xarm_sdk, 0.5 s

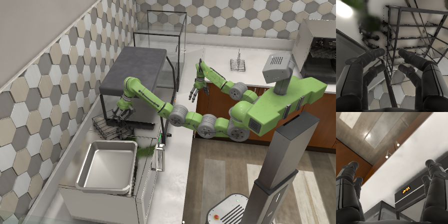R 662 -48 1104, 0 0 -100, 0 100 0, 126, tips 18 -74 147, 18 74 147, -18 74 147, -18 -74 147. L 625 623 1265, 20 30 -93, -8 95 29, 25, tips 18 19 147, 18 -22 147, -18 -22 147, -18 22 147. Camera -509 1090 2323, 62 -45 -65, -59 -81 0
right.set_servo_cartesian([662.5, -48.0, 1104.1, -179.9, -0.1, 180.0])
right.set_gripper_position(850)
right.move_thumb(18.4, -73.8, 146.7)
right.move_index(18.4, 73.6, 146.7)
right.move_middle(-18.4, 73.6, 146.7)
right.move_ring(-18.4, -73.6, 146.7)
left.set_servo_cartesian([624.7, 622.8, 1264.5, 162.7, 12.2, -179.0])
left.set_gripper_position(168)
left.move_thumb(18.4, 19.3, 146.8)
left.move_index(18.4, -21.7, 146.8)
left.move_middle(-18.4, -21.7, 146.8)
left.move_ring(-18.4, 21.7, 146.8)

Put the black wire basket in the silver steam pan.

right.set_servo_cartesian([662.5, -48.3, 1104.0, -180.0, 0.0, 180.0])
left.set_servo_cartesian([626.3, 623.8, 1248.7, 162.7, 12.2, -179.4])
left.set_gripper_position(26)
left.move_thumb(18.4, 7.5, 146.9)
left.move_index(18.4, -11.1, 146.9)
left.move_middle(-18.4, -11.2, 146.9)
left.move_ring(-18.4, 11.1, 146.9)
